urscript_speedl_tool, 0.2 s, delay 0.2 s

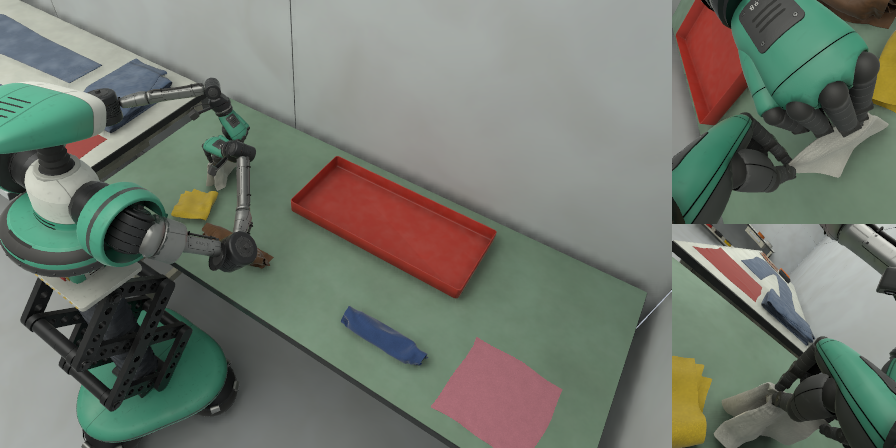R -383 1158 1272, -22 92 32, -73 -37 57, 0, tips 14 38 125, 17 51 125, 6 45 63, -10 43 56, -22 42 51. L -325 1159 1353, -16 95 26, -77 -29 57, 0, tips 15 -41 125, 16 -55 126, 6 -45 63, -10 -43 56, -22 -42 51. Base. Camera 1274, 2 76 65, 100 -3 0

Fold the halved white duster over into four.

speedl(in_tool([-0.006, 0.002, -0.064, 0.39, -0.03, -0.05]), a=5) # right
rq_move(255) # right
set_thumb([0.000, 0.000, 0.000]) # right
set_index([0.000, 0.000, 0.000]) # right
set_middle([0.000, 0.000, 0.000]) # right
set_ring([0.000, 0.000, 0.000]) # right
set_little([0.000, 0.000, 0.000]) # right
speedl(in_tool([-0.002, 0.000, -0.062, 0.28, 0.00, -0.03]), a=5) # left
rq_move(255) # left
set_thumb([0.000, 0.000, 0.000]) # left
set_index([0.000, 0.000, 0.000]) # left
set_middle([0.000, 0.000, 0.000]) # left
set_ring([0.000, 0.000, 0.000]) # left
set_little([0.000, 0.000, 0.000]) # left
set_base([0.000, 0.000, 0.00])
